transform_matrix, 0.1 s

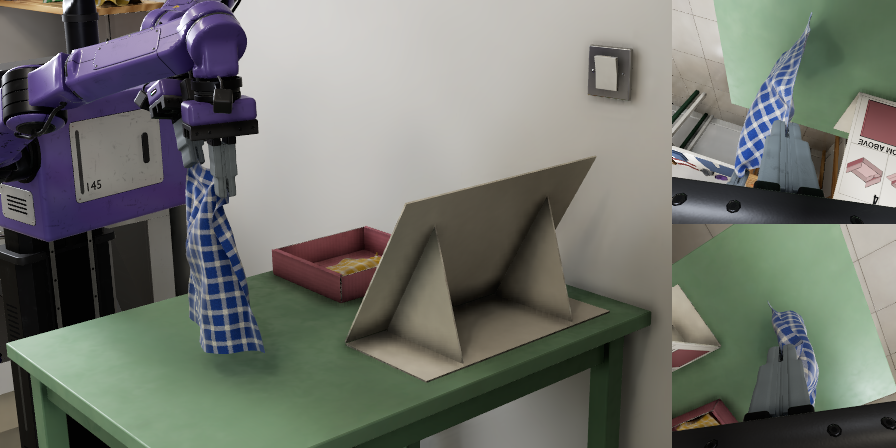R 644 -194 303, 5 -2 -100, -44 -90 -1, 2. L 478 -111 306, 47 -24 -85, 17 97 -17, 2. Base. Camera 1769 -1172 685, -66 70 -28, 74 68 -3
right matrix: 0.897 -0.439 0.050 0.644 -0.438 -0.899 -0.017 -0.194 0.052 -0.007 -0.999 0.303; gripper: 0.002
left matrix: -0.868 0.174 0.465 0.478 0.068 0.969 -0.236 -0.111 -0.492 -0.173 -0.853 0.306; gripper: 0.002
base: 0.000 0.000 0.000

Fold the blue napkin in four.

right matrix: 0.897 -0.439 0.050 0.644 -0.439 -0.898 -0.017 -0.194 0.052 -0.007 -0.999 0.303; gripper: 0.000
left matrix: -0.868 0.175 0.465 0.478 0.068 0.969 -0.236 -0.111 -0.492 -0.173 -0.853 0.306; gripper: 0.000
base: 0.000 0.000 -0.001
